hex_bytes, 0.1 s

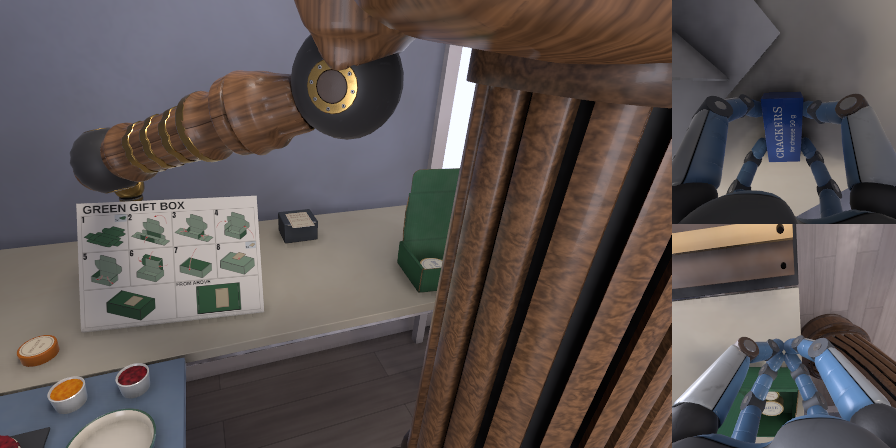R 646 491 1002, 0 100 0, -52 0 -85, 6, tips 0 -13 179, 13 0 179, 0 13 179, -13 0 179. L -555 611 965, -1 100 0, -97 -1 -24, 69, tips 0 44 178, 46 -3 178, 2 -45 178, -44 2 178. Base. Camera 632, 2 44 90, 100 -4 0

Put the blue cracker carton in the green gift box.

800800800800800800FB0800800800800800800800800800800800800800800800800800800BD080080080080D8137FE8008008007FC7F2808800800800
